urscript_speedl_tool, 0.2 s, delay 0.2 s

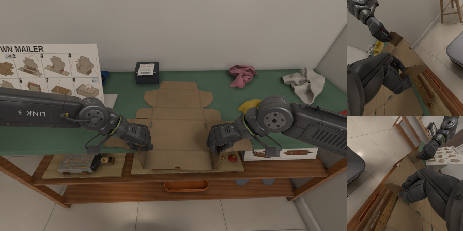R 135 431 272, 1 99 14, -100 0 2, 0, tips 13 31 104, 18 43 104, 4 42 105, -11 41 103, -24 40 92. L -101 446 284, 0 99 14, -100 0 1, 0, tips 15 -29 91, 17 -41 91, 5 -39 52, -9 -36 47, -18 -35 43. Base. Head -2 45. Camera 488, 0 71 70, 100 0 0

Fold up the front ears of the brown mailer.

speedl(in_tool([0.000, 0.000, -0.002, 0.00, 0.00, 0.00]), a=5) # right
rq_move(248) # right
set_thumb([-0.001, -0.006, 0.002]) # right
set_index([0.001, 0.011, 0.000]) # right
set_middle([0.000, 0.016, 0.002]) # right
set_ring([0.002, 0.011, 0.001]) # right
set_little([0.000, 0.010, 0.000]) # right
speedl(in_tool([-0.001, -0.001, -0.003, 0.00, 0.00, 0.00]), a=5) # left
rq_move(255) # left
set_thumb([0.002, 0.014, 0.001]) # left
set_index([0.003, -0.011, 0.001]) # left
set_middle([0.000, 0.000, 0.000]) # left
set_ring([0.000, 0.000, 0.000]) # left
set_little([0.000, 0.000, 0.000]) # left
set_base([0.000, 0.000, 0.00])
set_head([0.00, 0.00])
